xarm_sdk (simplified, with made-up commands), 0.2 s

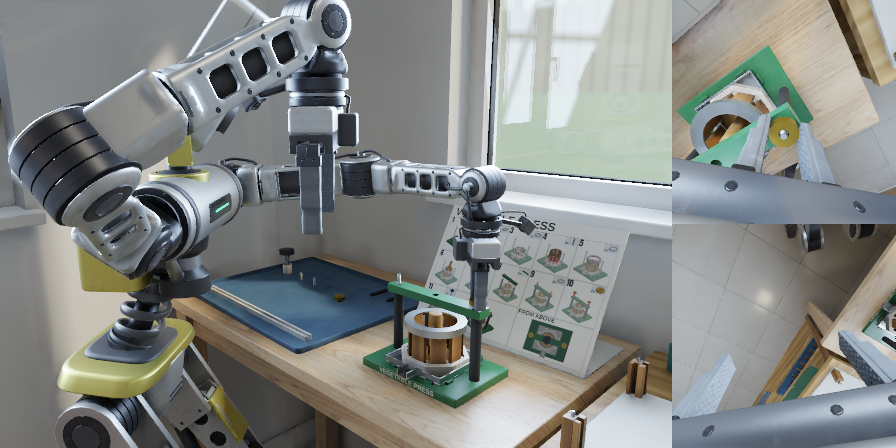R 330 -301 404, 0 0 -100, 0 100 0, 110. L 565 30 177, 1 0 -100, 4 -100 0, 29. Base. Camera 421 -934 535, -11 97 -22, 99 11 -2
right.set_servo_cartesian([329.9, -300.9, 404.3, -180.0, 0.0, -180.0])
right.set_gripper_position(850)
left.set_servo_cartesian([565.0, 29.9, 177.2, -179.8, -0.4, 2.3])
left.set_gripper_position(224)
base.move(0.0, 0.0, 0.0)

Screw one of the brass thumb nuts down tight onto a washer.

right.set_servo_cartesian([330.0, -301.2, 404.1, -180.0, 0.0, -180.0])
left.set_servo_cartesian([565.2, 29.0, 177.2, -179.8, -0.4, -9.2])
left.set_gripper_position(0)
base.move(-0.1, 0.0, 0.0)
